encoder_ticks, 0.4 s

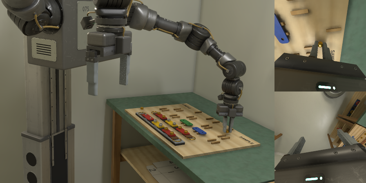R joints -37 137 35 107 -67 30 142, 486 -407 425, 0 0 -100, 0 100 0, 110. L joints 70 48 -104 63 -57 1 52, 523 501 37, 0 0 -100, 82 58 0, 16. Torso joints 924. Base. Camera 941 -1050 627, -49 83 -27, 85 52 5
1623,3607,2449,3262,1289,2392,3663,110,2841,2598,861,2762,1394,2057,2634,16,924,0,0,2048

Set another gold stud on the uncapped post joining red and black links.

1622,3606,2449,3263,1290,2391,3665,110,2884,2727,872,3034,1345,1971,2747,0,925,0,0,2048
